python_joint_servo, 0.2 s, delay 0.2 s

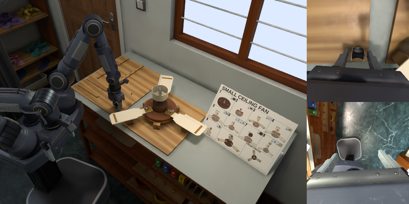R joints -4 7 15 91 -21 89 20, 395 -207 400, 0 0 -100, 0 -100 0, 110. L joints 16 28 -23 130 -27 13 54, 281 357 48, -1 0 -100, 90 -43 0, 50. Torso joints 580. Base. Camera 948 -627 1201, -29 66 -69, 92 39 -1
right.servo_j([-0.066, 0.119, 0.258, 1.585, -0.361, 1.558, 0.351])
right.gripper.move(0.110)
left.servo_j([0.286, 0.490, -0.395, 2.277, -0.463, 0.229, 0.948])
left.gripper.move(0.050)
torso.move(0.580)
base.move(0.000, 0.000, 0.000)

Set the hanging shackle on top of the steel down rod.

left.servo_j([0.278, 0.492, -0.404, 2.283, -0.467, 0.215, 0.952])
left.gripper.move(0.000)
